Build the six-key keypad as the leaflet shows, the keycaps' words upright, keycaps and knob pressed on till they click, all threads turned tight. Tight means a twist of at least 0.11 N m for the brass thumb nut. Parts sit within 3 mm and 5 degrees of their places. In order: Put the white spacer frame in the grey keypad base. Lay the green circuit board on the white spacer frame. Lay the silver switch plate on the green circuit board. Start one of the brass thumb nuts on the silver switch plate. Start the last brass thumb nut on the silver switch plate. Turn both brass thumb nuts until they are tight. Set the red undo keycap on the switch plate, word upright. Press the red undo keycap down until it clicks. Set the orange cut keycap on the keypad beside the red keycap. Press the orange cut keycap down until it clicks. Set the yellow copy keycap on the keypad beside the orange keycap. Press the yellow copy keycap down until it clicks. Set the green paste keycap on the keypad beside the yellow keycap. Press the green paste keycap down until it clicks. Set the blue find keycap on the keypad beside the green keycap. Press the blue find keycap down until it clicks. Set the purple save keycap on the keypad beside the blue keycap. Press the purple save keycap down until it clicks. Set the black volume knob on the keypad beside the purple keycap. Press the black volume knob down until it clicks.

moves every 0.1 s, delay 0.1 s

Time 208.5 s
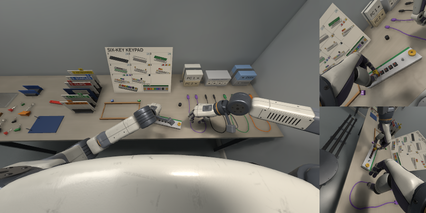C558 R550631309500600500405500530022t515529624i524565625m506566625r490540566l479539559e637557260 L496639319500600500474500403004t516466623i516440625m507455563r490458556l478458551e417621268 E500558

L505499499500498500500
L506501498
L507503498500498500500
L505506498
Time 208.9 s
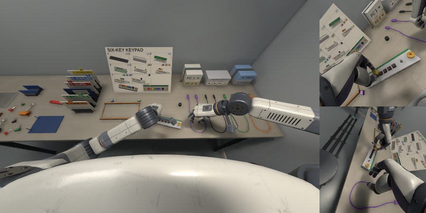C558 R550631309500600500405500530022t515529624i524565625m506566625r490540566l479539559e637557260 L498639319500600500476500403004t516466623i516440625m507455563r490458556l478458551e420622268 E500558

L503509499
L501510499
L500510500
L500508500
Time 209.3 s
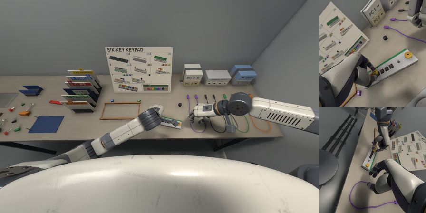C558 R550631309500600500405500530022t515529624i524565625m506566625r490540566l479539559e637557260 L499642318500600500477500403004t516466623i516440625m507455563r490458556l478458551e420623267 E500558

hold
L500502500
hold
hold
L500500500
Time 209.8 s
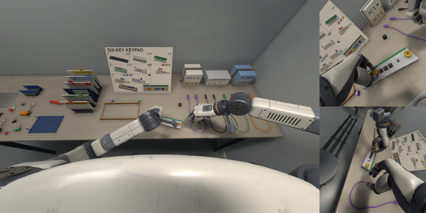C558 R550631309500600500405500530022t515529624i524565625m506566625r490540566l479539559e637557260 L499643318500600500477500403004t516466623i516440625m507455563r490458556l478458551e420623266 E500558

hold
hold
hold
L500500500
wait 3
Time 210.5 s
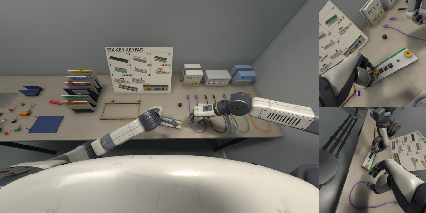C558 R550631309500600500405500530022t515529624i524565625m506566625r490540566l479539559e637557260 L499643318500600500477500403004t516466623i516440625m507455563r490458556l478458551e420623266 E500558

Lt501490497r500499499
Lt501495499i501505499r500499500
Lt500501500i500499500r500501500
Lt500502500i500498500r500501500
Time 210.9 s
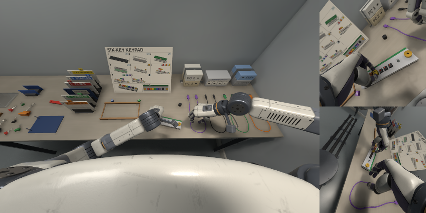C558 R550631309500600500405500530022t515529624i524565625m506566625r490540566l479539559e637557260 L499643318500600500477500403004t516466624i516439625m507455563r490457556l478458551e420623266 E500558

Lt500504500i500496500
Lt500504500i500496500
Lm500500501r500500501l500500501
Lt500503500i499497500m500501505r500501502l500502504
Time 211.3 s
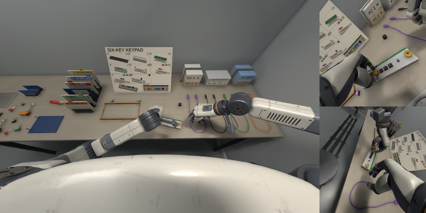C558 R550631309500600500405500530022t515529624i524565625m506566625r490540566l479539559e637557260 L499643318500600500477500403011t515471624i516435625m507455563r490458556l478458551e420623266 E500558

Lt500503500m500500506r500501506l500501503
L500499500t500503501m500500506r500501504l501502505
L500498500m500500503l500500503
L500494499i500499500m500500502r500499504l500500503
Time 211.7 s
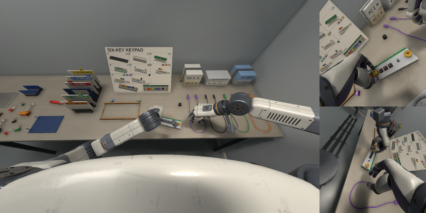C558 R550631309500600500405500530022t515529624i524565625m506566625r490540566l479539559e637557260 L499643318500600500477500403015t515474624i515433625m507455569r490460561l478460556e420623266 E500558

L499490496m500500502l501500502
L498490493
L496494489m499500502r500500502l501500501
L496498488r500501501l500501501
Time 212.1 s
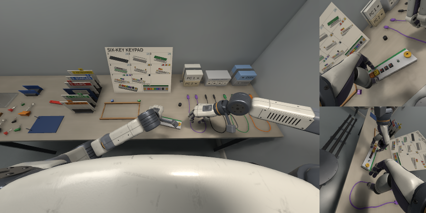C558 R550631309500600500405500530022t515529624i524565625m506566625r490540566l479539559e637557260 L499640316500600500477500403016t515475625i515431625m507456572r490459565l479460558e420623266 E500558

L497500490m500500502r500501501
L498501494
hold
Lm500501501
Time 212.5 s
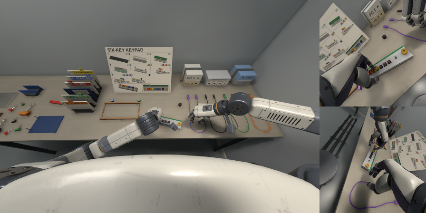C558 R550631309500600500405500530022t515529624i524565625m506566625r490540566l479539559e637557260 L498640313500600500477500403016t515475625i516431625m506456573r490460566l478461559e419623264 E500558

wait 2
L501501500
L501503500
L500504500
L500505500
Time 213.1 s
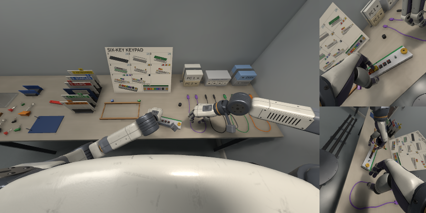C558 R550631309500600500405500530022t515529624i524565625m506566625r490540566l479539559e637557260 L498640313500600500477500403016t515475625i516431625m506457574r490460566l478461559e419623264 E500558

L500506500
L500508499i499500501
L499509499499500500500
L499511499
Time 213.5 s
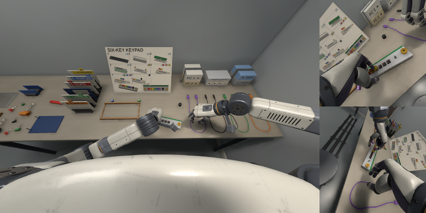C558 R550631309500600500405500530022t515529624i524565625m506566625r490540566l479539559e637557260 L498641314501600502477502403015t515475625i515433625m506457574r490460566l478461559e418623264 E500558

L499512499
Li500498501
L498512499
Li500497501
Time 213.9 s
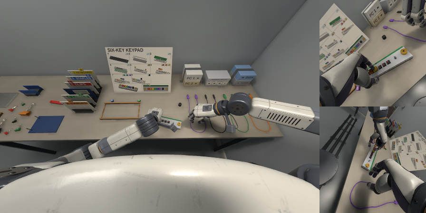C558 R550631309500600500405500530022t515529624i524565625m506566625r490540566l479539559e637557260 L498641314502600502477503403015t515475625i515434625m506457574r490460566l478461559e418623264 E500558

hold
Li500496501
hold
L498512498i499495502
L498513498
L499514498
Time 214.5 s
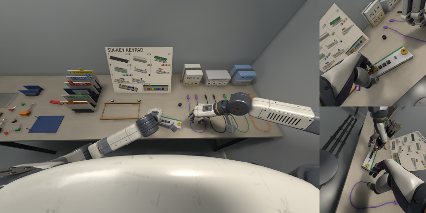C558 R550631309500600500405500530022t515529624i524565625m506566625r490540566l479539559e637557261 L498641314502600503477503403015t515475625i515433625m506457574r490460566l478461559e418623263 E500558

L498515499
Li500494501
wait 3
Rt500499500 Li499493502
Rt500495501i500506502m499496498
Rt500483502i498519503m499484486 Li499492502
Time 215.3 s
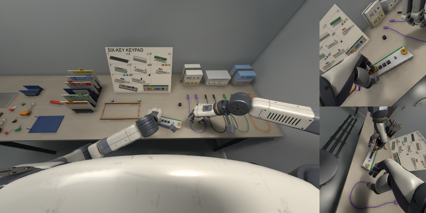C558 R550631309500600500405500530024t515527625i524567626m506565625r490540566l479539559e637557261 L498641314502600503477504403015t515475625i515433625m506457574r490460566l478461559e418623263 E500558

Rt500470501i495531501m499477467
Rt500467498i495532497m500484457
Rt501476496i494520495
Rm501500486 Li500491501
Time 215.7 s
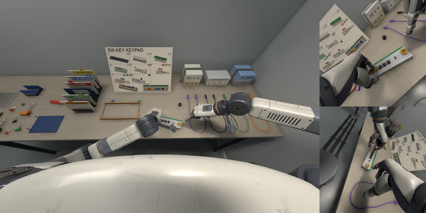C558 R550631309500600500405500530064t515493624i518601625m506543581r490540566l479539559e637557261 L498641314502600503477504403015t515475625i515433625m506457574r490460566l478461559e418623263 E500558

Rm501500495
Rt500498500m500501496 L498515499
Rm500501497 Li499491502
hold
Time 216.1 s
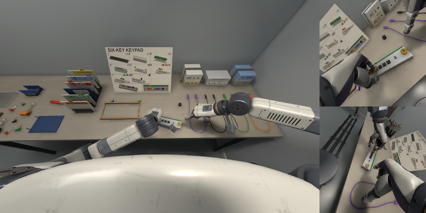C558 R550631309500600500405500530070t515487623i516601625m506544575r490540566l479539559e637557261 L498641314502600503477504403015t515475625i515432625m506457574r490460566l478461559e418623263 E500558

R499501502t499506501i499495500
R495501505t499516501i499489500 L499511499i499491502
R489501509500501500500t500515501 L498507499
R477501517500503500500t500512500i500495498 L497498501i499491502
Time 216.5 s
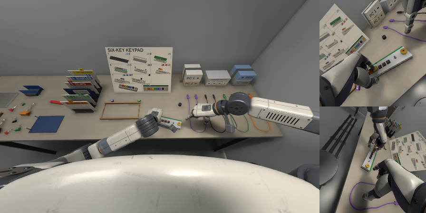C558 R548631311500600500405500530051t515501624i515590626m506544574r490540566l479539559e636558263 L498641314502600502477503403016t515475625i515431626m506457574r490460566l478461559e418623263 E500558

R466500523500505500500t500512500i500492499 L495488504
R456500529500506500500t500513500i500488500 L489476509i499495501e498493516
R450500532500506500500t500512500i500487500 L483467512499501500500i500506499
R447500533500506500500t500510500i500488500 L475464517499502500500i501508499
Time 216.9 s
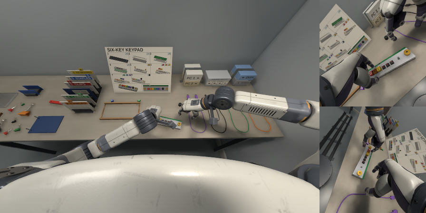C558 R532631320500600500407500537030t515516624i515578625m506544574r490540566l479539559e627564279 L494633316500600500477500403019t515475625i514425627m506457574r490460566l478461559e417621268 E500558

R447500533500507500500t500509500i500490500 L470465520500503500500i501507499
R447500533501507500500t500507500i500495500e456514545 L466465522500504500500i500503499
R446500534501507500500t500502500i500496500 L465465521500504500500
R446500534501506500500 L465465519500503500500
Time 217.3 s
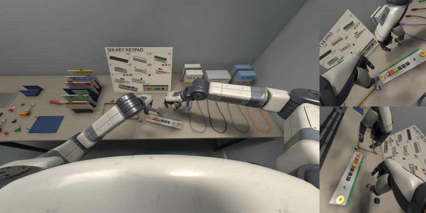C558 R511631334500600500411500545017t515524624i515570625m506544574r490540566l479539559e610570297 L482619324500600500472500404016t515475625i515431626m506457574r490460566l478461559e409615274 E500558

R447500533501507500500t501508498i501489498m500500498r500501498l500500499 L466465517500503500500
R447500533501507500500t501505499i501495499m500500499r500501500l501500500 L466466515500503500500
R448502533500507501500t500500501i500502500m500500501l500500501 L466470513500503500500
R448508533500506501500t499496501r500500501e444507521 L465479510500503500500
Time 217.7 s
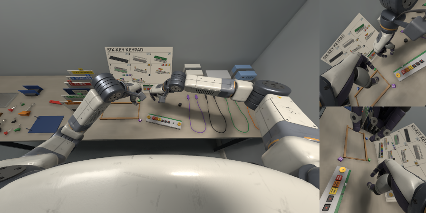C558 R490631347500600499415500553011t515528624i516564624m506543573r490541566l479539559e589574309 L468606330501600500468500405016t515475625i515431625m506457574r490460566l478461559e401607278 E500558

R448515532501506500500i499504501e441508517 L465489508500503500500
R451521530501506500500t500499500e443510511 L465505504500503500500
R459525526501505500500e449512505 L466519502500503500500
R471521519501504500500 L466530499500503500500
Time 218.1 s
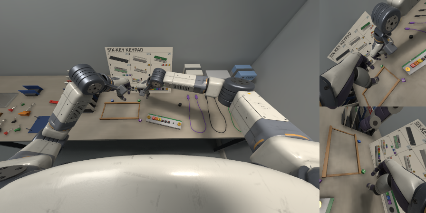C558 R471638359500600499420500560016t515525624i515568625m506544574r490541566l478539560e567578315 L455606332500600500464500407016t515475625i515431625m506457574r490460566l478461559e390604270 E500558

R482515512 L466537497500503500500
R492508506 L466540495500503500500
L467540494500503500500
L469537494500503500500
